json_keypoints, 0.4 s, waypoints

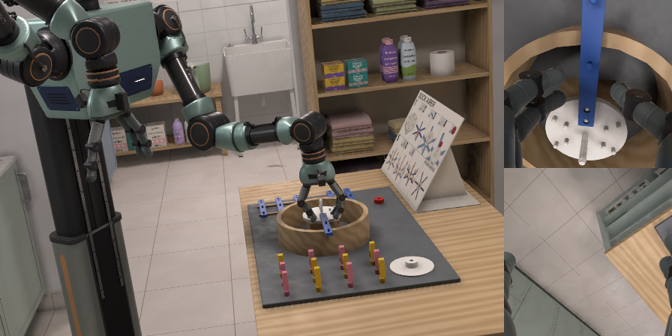R 430 -360 432, 0 0 -100, 0 100 0, 126, tips 0 -75 146, 12 74 147, -12 74 147. L 551 209 111, 6 4 -100, -83 -56 -8, 39, tips 0 29 145, 12 -28 146, -12 -28 146. Base. Camera 1360 -1276 789, -54 79 -30, 84 53 -12
{"right": {"points": [430.1, -359.9, 551.8, 429.8, -432.6, 431.6, 429.7, -286.5, 432.0], "thumb": [0.0, -74.9, 145.6], "index": [11.5, 73.6, 146.7], "middle": [-11.5, 73.6, 146.7]}, "left": {"points": [543.2, 203.7, 230.5, 526.4, 192.6, 108.6, 575.4, 225.6, 113.2], "thumb": [0.0, 28.7, 144.8], "index": [11.5, -27.6, 146.5], "middle": [-11.5, -27.6, 146.5]}, "base": [0.0, 0.0, 0.000]}

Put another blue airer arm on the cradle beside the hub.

{"right": {"points": [429.5, -360.4, 551.7, 429.5, -433.3, 431.6, 429.4, -287.2, 431.9]}, "left": {"points": [484.4, 269.9, 264.4, 464.9, 257.1, 142.2, 518.8, 293.5, 147.3], "thumb": [0.0, 32.0, 145.6], "index": [11.5, -30.6, 146.3], "middle": [-11.5, -30.6, 146.4]}, "base": [-0.2, 0.0, 0.000]}
